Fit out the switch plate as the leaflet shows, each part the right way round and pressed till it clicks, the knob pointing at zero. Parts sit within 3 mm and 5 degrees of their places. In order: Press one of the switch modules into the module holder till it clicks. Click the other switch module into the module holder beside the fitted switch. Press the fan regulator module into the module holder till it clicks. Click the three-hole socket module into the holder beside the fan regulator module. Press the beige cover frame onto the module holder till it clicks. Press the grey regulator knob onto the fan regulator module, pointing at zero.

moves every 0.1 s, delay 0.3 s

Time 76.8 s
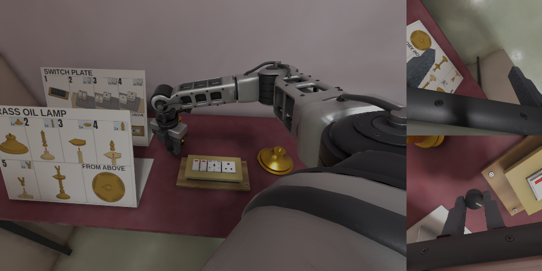C544 R475615351499600500595501470026e547546343 L409520249500600500428500430110e404481179 E456544

R524489500500452500500
R524490502499452500500
R525491503499452500500
R525492504500452500500
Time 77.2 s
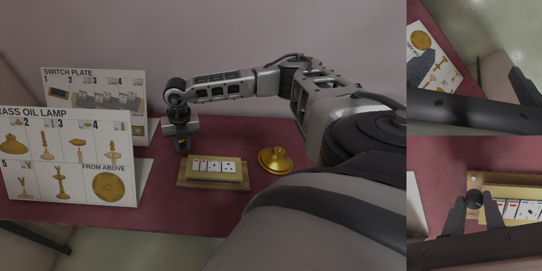C544 R484610349500600500592500538026e557541342 L409520249500600500428500430110e404481179 E456544

R526494504500452500500
R527496502500453500500
R526500495500453500500
R525504488500452500500
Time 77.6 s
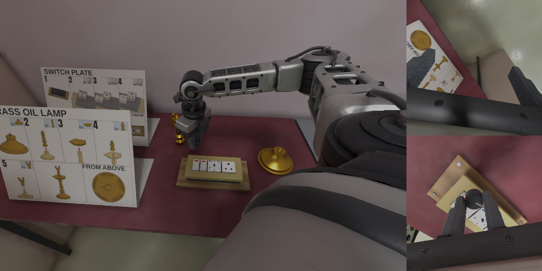C544 R495606351499600500546500589026e567538339 L409520249500600500428500430110e404481179 E456544

R520509479500452499500
R514512472500455499500
R508515474500466500500
R504517480500478500500
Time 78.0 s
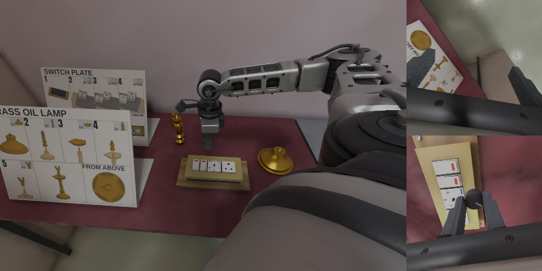C544 R506606348500600500478500598026e576536334 L409520249500600500428500430110e404481179 E456544

R502511489500490500500
R500504496499497500500
hold
R500500500500500500500
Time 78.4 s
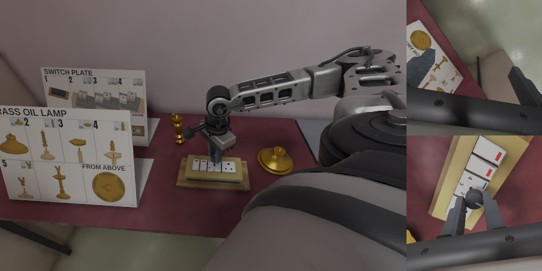C544 R509613338500600500438500579026e578537333 L409520249500600500428500430110e404481179 E456544

hold
hold
R500503501
R500505502500499500500
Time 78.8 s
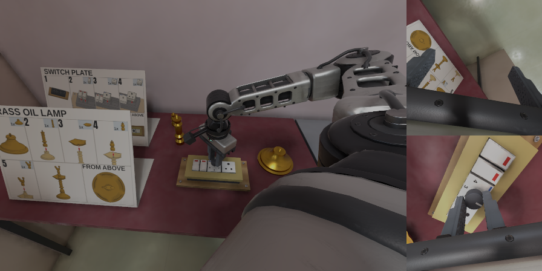C544 R509613337500600500437500578026e578537333 L409520249500600500428500430110e404481179 E456544

R500504501
hold
hold
R499501500
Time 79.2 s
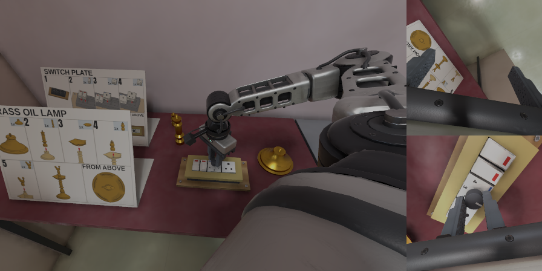C544 R509614338500600500437500577026e578538333 L409520249500600500428500430110e404481179 E456544

R499502500501500501500
R499504500
R500505500
R500505500
R500504500
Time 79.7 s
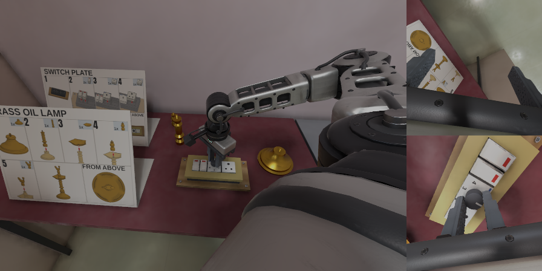C544 R509615338499600500437499577026e578538333 L409520249500600500428500430110e404481179 E456544

hold
R500501500
hold
hold
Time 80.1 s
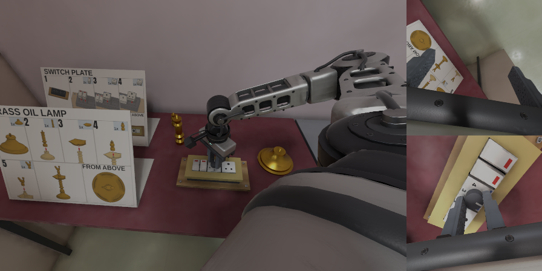C544 R509617338499600501437499577026e577538333 L409520249500600500428500430110e404481179 E456544

R500504500
R501507500499500499500e497500502
R501509500e495499503
R501511500
R501511500
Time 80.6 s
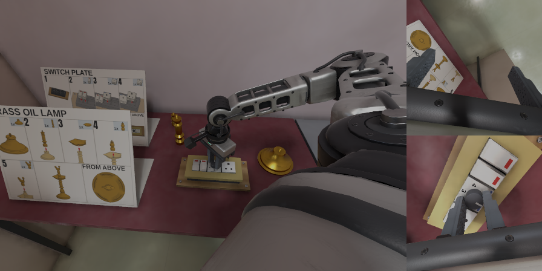C544 R509618338499600501437499577026e577538334 L409520249500600500428500430110e404481179 E456544

hold
hold
R501506500
R501502500
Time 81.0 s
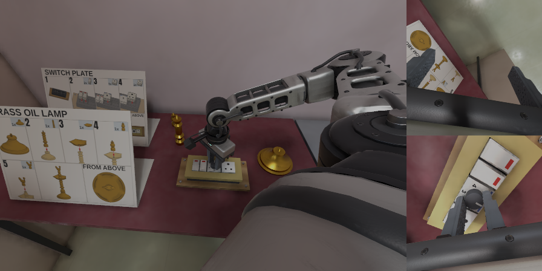C544 R509618338500600500437500577026e576538335 L409521249500600500428500430110e403482180 E456544

R501499500
R500497500
hold
hold
R500497500500500500513
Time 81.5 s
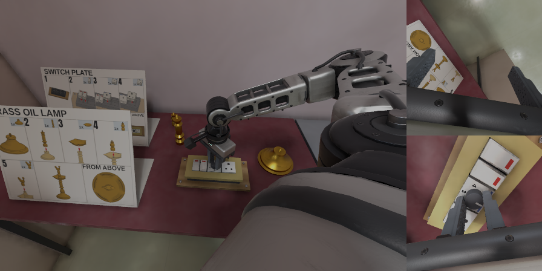C544 R509618337500600500437500577026e577538334 L409520249500600500428500430110e404481179 E456544

hold
hold
hold
hold
hold
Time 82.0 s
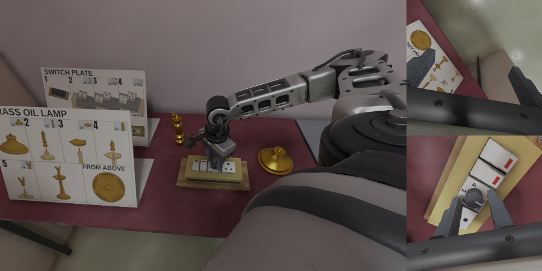C544 R509617338500600500437500577039e577538334 L409521249500600500428500430110e404481179 E456544

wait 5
R500487499
R498473498
R490463496
R481460492
R473461489
